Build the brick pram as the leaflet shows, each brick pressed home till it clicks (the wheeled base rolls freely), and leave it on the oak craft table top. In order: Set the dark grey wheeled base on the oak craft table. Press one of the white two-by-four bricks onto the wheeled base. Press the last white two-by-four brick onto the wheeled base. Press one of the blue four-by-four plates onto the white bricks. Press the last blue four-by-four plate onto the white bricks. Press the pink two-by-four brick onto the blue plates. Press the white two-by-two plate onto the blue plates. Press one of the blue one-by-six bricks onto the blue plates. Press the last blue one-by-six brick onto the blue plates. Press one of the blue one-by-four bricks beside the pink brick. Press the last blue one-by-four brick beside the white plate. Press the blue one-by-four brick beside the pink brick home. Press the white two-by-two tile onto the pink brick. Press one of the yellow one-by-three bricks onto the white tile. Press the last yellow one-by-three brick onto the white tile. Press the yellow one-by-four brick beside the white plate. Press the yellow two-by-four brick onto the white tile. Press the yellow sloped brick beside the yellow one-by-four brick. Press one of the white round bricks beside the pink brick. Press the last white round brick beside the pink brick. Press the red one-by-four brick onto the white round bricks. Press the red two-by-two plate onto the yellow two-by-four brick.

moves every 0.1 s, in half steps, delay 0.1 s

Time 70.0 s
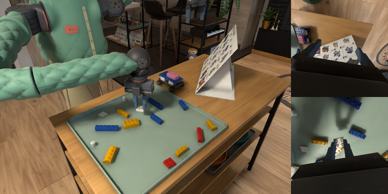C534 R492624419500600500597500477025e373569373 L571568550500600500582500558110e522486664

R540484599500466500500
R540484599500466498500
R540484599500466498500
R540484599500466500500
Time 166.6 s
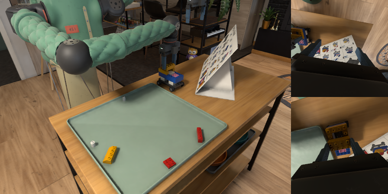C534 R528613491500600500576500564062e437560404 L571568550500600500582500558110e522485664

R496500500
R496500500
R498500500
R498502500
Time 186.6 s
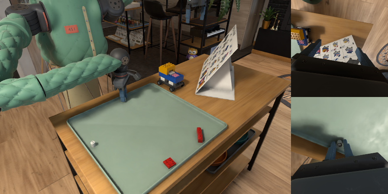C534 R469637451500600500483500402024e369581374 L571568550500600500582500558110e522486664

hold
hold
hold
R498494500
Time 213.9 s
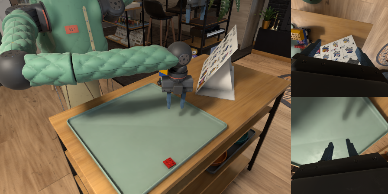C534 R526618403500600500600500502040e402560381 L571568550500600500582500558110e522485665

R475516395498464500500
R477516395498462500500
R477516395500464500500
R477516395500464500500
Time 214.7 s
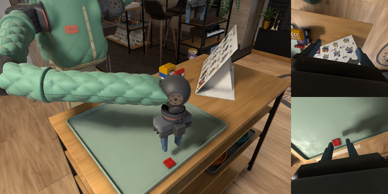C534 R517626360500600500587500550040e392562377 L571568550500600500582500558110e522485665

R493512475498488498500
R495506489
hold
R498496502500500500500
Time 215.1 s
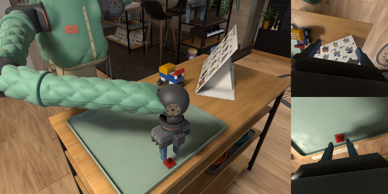C534 R516629355500600500583500556040e391563377 L571568550500600500582500558110e522485665

hold
R498500502
R498518500
R498534500
R498538502
R498528502500502500500
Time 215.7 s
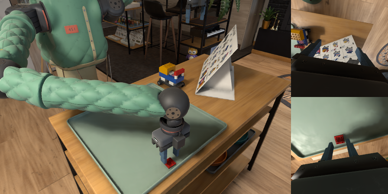C534 R516633355500600500583500556040e392565377 L571568550500600500582500558110e522485665

R498514502
hold
hold
R496496500500500500460
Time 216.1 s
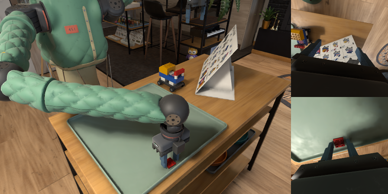C534 R517637355500600500583500555040e392567378 L571568550500600500582500558110e522485665

hold
hold
hold
hold
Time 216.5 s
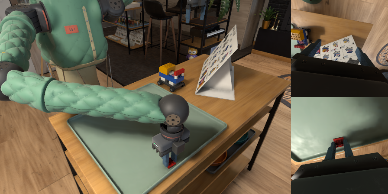C534 R516637355500600500583500555025e392567378 L571568550500600500582500558110e522485665

hold
R497486506
R499464512500504500500
R501452532500514500500
R505452569500524500500
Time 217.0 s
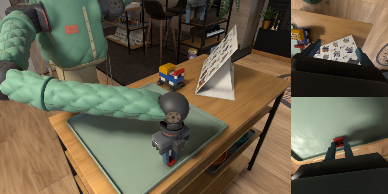C534 R517634356500600500584500554025e392566378 L571568550500600500582500558110e522485665

R506462595500530500500
R507468603500532500500
R509472608500534500500
R508474610502534500500
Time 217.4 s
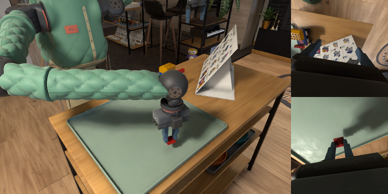C534 R518626374500600499593500536025e391562377 L571568550500600500582500558110e522485665

R508474610502532500500
R507474607502532500500
R509474608500532500500
R509474608500532500500
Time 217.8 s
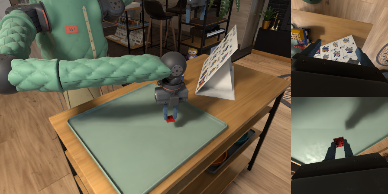C534 R520621397500600500599500512025e395561378 L571568550500600500582500558110e522485665

R507474605500532500500
R506474609502534498500
R507474607502534498500
R509474608500532500500
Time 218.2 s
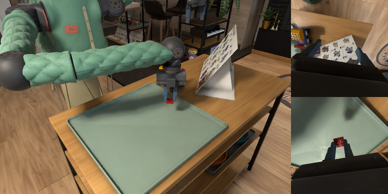C534 R522616420500600500599500488025e402560381 L571568550500600500582500558110e522485665

R509474606500532500500
R507474607500532500500
R507474605502532500500
R508474610502534500500
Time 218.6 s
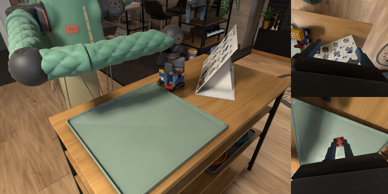C534 R525611442500600500593500464025e411559386 L571568550500600500582500558110e522485664

R508474610500534500500
R507476607500532500500
R507480605500532500500
R505484603500530500500
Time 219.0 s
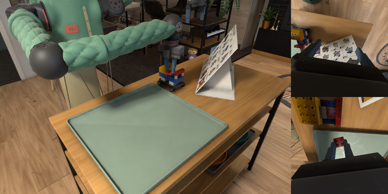C534 R527606466500600500582500442025e424558393 L571568550500600500582500558110e522485664

R506486595500528498500e557510546
R505492581502524498500
R502502557502518500500
R500508536500512500500
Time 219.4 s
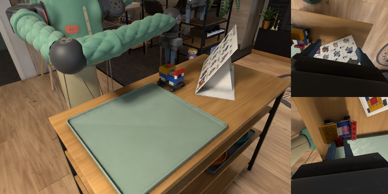C534 R529604486500600500568500427025e434558402 L571568550500600500582500558110e522486664

R498510516500506500500
hold
hold
hold
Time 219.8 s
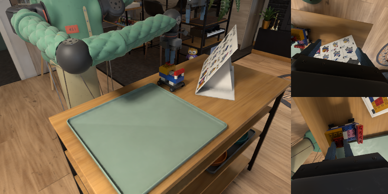C534 R529606491500600500564500423025e437560404 L571568550500600500582500558110e522485664

R496502500
R496508500500502500500
R498508500
R498504500
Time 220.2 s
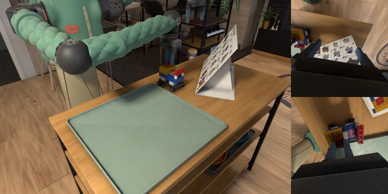C534 R529608490500600500563501422025e437560404 L571568550500600500582500558110e522486664

R496502502
R496502502
hold
R498500500
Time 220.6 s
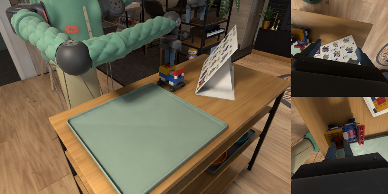C534 R529609490500600500563500422025e437561404 L571568550500600500582500558110e522486664

R498500500
R498502500
R498506502
R498512502
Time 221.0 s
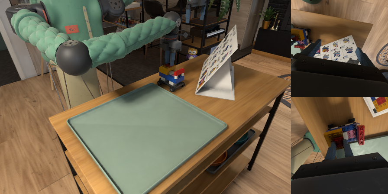C534 R529609490500600500563500422025e437561404 L571568550500600500582500558110e522485664

R498514500
R498516500
hold
hold
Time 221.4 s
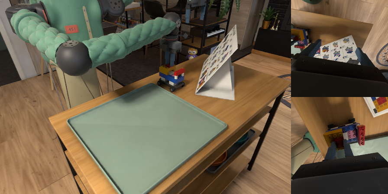C534 R529610490500600500563500422025e437562404 L571568550500600500582500558110e522486664

hold
R496504502
R496498502500500500515
R496496502500500500510
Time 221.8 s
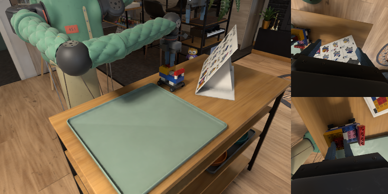C534 R529610490500600500563500422025e437562404 L571568550500600500582500558110e523486664

hold
hold
R496494500
R498480500
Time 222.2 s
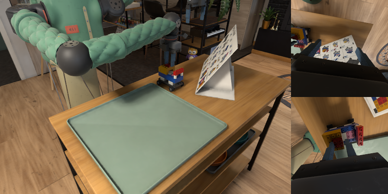C534 R529610491500600500563500422035e437561404 L571568550500600500582500558110e522486664

R498464500
R498448502
R498438502
R498440502
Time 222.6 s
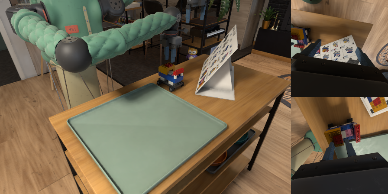C534 R529602490500600500563500422035e437558404 L571568550500600500582500558110e522486664

R496452500
R496464500
R498474500
hold
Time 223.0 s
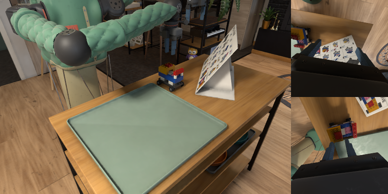C534 R529593490500600500563500422035e437552404 L571568550500600500582500558110e522485664

hold
hold
R496496502
hold
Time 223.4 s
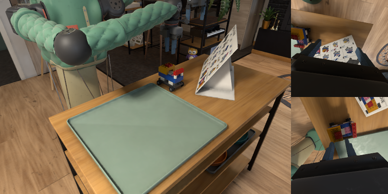C534 R529592490500600500563500422035e437552404 L571568550500600500582500558110e522486664

R496496502
hold
hold
hold
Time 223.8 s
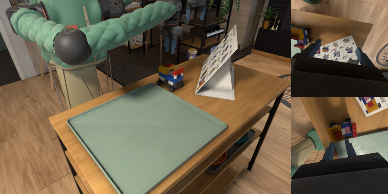C534 R529592491500600500563500422035e437552404 L571568550500600500582500558110e522485664

done
